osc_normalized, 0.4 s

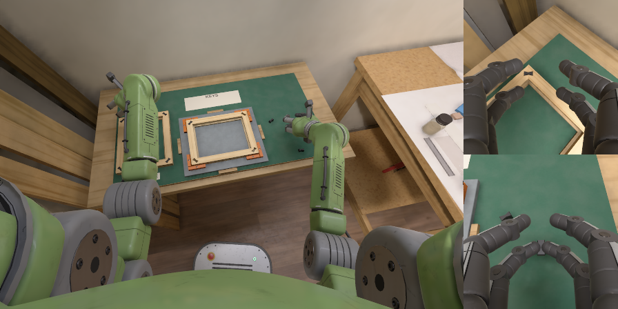R 610 -208 77, 72 18 -67, 23 -97 0, 20, tips 18 -18 146, 18 18 147, -18 8 146, -18 -8 146. L 605 426 144, 38 63 -68, 85 -53 -1, 40, tips 18 28 147, 18 -28 147, -18 -28 147, -18 28 147. Base. Head 3 62. Camera 97 3 741, 47 2 -88, 5 -100 0

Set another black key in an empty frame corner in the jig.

[0.147, 0.553, 0.086, 0.008, -0.002, 0.600, 0.68, 0.000, 0.000, 0.000, 0.000, 0.000, 0.000, 0.000, 0.000, 0.000, 0.000, 0.000, 0.000, -0.002, 0.001, 0.001, 0.000, 0.000, 0.000, 0.38, 0.000, 0.000, 0.000, 0.000, 0.000, 0.000, 0.000, 0.000, 0.000, 0.000, 0.000, 0.000, 0.000, 0.000, 0.000, 0.000, 0.000]
